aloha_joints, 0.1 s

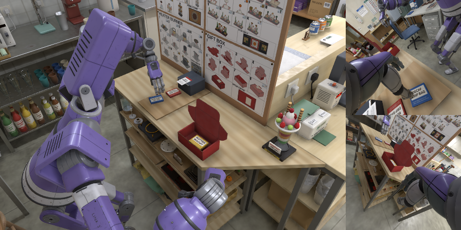R joints 59 59 -16 107 98 -78 -38, 472 -236 987, 7 16 -99, 38 91 17, 25, tips 15 27 124, 24 67 126, 7 67 126, -10 40 66. L joints 51 109 -45 99 145 -68 -97, 333 439 965, 1 -1 -100, -23 97 -1, 76, tips 15 -1 125, 21 -92 125, 4 -92 125, -13 -93 121. Torso joints 414. Base. Camera 318 -754 1800, 6 75 -66, 99 -13 -6
[0.899, 1.899, -0.787, 1.727, 2.539, -1.182, -1.702, 0.79, 0.015, -0.001, 0.125, 0.021, -0.092, 0.125, 0.004, -0.092, 0.125, -0.013, -0.093, 0.121, 1.037, 1.028, -0.275, 1.870, 1.719, -1.369, -0.665, 0.27, 0.015, 0.027, 0.124, 0.024, 0.067, 0.126, 0.007, 0.067, 0.126, -0.010, 0.040, 0.066, 0.414, 0.000, 0.000, 0.000]

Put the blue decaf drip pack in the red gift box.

[0.908, 1.896, -0.811, 1.658, 2.540, -1.252, -1.772, 0.79, 0.015, -0.001, 0.125, 0.021, -0.093, 0.125, 0.004, -0.092, 0.125, -0.013, -0.093, 0.121, 1.037, 1.028, -0.275, 1.869, 1.718, -1.370, -0.665, 0.27, 0.015, 0.027, 0.125, 0.024, 0.067, 0.126, 0.007, 0.067, 0.126, -0.010, 0.040, 0.066, 0.414, 0.000, 0.000, 0.000]
